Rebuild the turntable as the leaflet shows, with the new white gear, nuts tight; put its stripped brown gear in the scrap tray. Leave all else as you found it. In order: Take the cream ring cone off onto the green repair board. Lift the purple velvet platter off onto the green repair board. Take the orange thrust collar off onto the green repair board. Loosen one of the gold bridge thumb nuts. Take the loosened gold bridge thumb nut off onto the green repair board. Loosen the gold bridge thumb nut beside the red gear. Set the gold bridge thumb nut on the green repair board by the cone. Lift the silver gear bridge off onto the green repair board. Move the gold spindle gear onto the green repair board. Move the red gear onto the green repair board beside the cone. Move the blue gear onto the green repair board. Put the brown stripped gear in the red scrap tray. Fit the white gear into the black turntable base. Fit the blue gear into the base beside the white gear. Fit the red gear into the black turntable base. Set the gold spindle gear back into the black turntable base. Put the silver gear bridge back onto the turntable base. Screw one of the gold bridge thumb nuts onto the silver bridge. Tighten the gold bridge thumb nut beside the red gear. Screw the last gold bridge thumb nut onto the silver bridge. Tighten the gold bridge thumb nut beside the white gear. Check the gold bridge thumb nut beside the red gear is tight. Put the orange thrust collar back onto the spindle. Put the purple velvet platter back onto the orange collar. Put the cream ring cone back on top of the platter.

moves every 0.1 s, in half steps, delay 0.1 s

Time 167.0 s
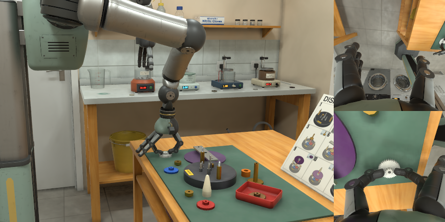C514 R498622570496600499404496473018t500481628i523603629m500517631r477602629e513511509 L476546668501600500528499404126t500576645i523426647m500426647r477426647e408441667

Rt500502501m500495500
Rt500503501m500495500
Rt500503500m500500499
Rt500499500m500499499
Rt500503498i500499501m500491495r500498502
Rt500508495i500496504m500482490r500495504
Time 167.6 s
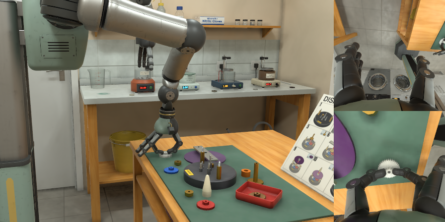C514 R498622570496600499404496473012t500484628i523603629m500514631r477602630e513511509 L477547668501600500528499404126t500576645i523426647m500426647r477426647e408441667

Rt500512493i500493506m500478486r500494505
Ri500493506m500480487r500494505
Rt500513493i500493505r500494505
Ri500493505r500494505
R500498496r500494504
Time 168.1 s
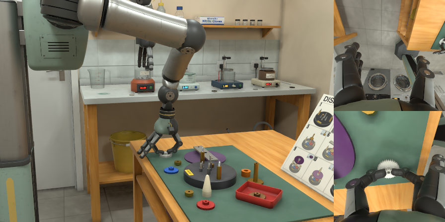C514 R498622570496600499404496473009t500484628i523593637m500511630r477594636e513511509 L476547668501600500528499404126t500576645i523426647m500426647r477426647e408441667

R500490496i500493504m500479486r500496503
R500478496
R505464487i500494503r500497502
R514452476i500494503r500499501
R524446457i500494503
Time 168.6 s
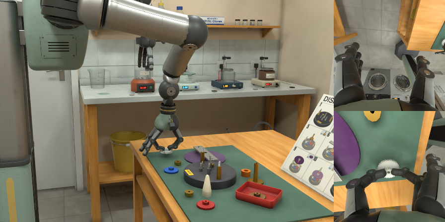C514 R499617568496600499404496473009t500485628i523585642m500511630r477589640e514509507 L477547668501600500528499404126t500576645i523426647m500426647r477426647e408441667

R534444442
R539448433i500496502
R543454429
R542458427e511460434
R542462427
